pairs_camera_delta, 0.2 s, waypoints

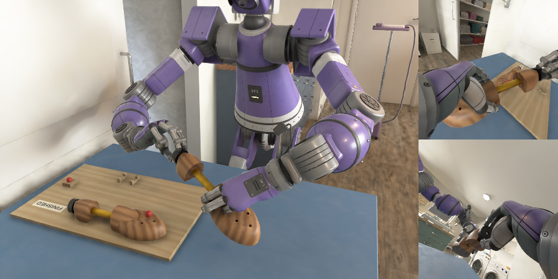R -75 31 820, 61 62 -50, 25 -75 -61, 32, tips 15 22 124, 24 69 125, 6 70 125, -10 42 56. L 24 127 738, -41 40 82, 80 -28 53, 55, tips 15 -11 124, 24 -80 125, 6 -82 126, -10 -43 55. Base. Camera 559, -1 -91 -41

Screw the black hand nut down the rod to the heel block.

R: position x=+1 y=-1 z=+1 rotation rx=+15.0 ry=+16.1 rz=-12.9 grip=-14 thumb thumb_x=+2 thumb_y=+19 thumb_z=-4 index index_x=-1 index_y=-8 index_z=-2 middle middle_x=-1 middle_y=-11 middle_z=-4 ring ring_x=+0 ring_y=-1 ring_z=+0 | L: position x=+0 y=-2 z=+0 rotation rx=+0.1 ry=+0.0 rz=+0.2 grip=-15 thumb thumb_x=+7 thumb_y=-57 thumb_z=-22 index index_x=-3 index_y=+32 index_z=-8 middle middle_x=-1 middle_y=+27 middle_z=-8 ring ring_x=+0 ring_y=+0 ring_z=+0
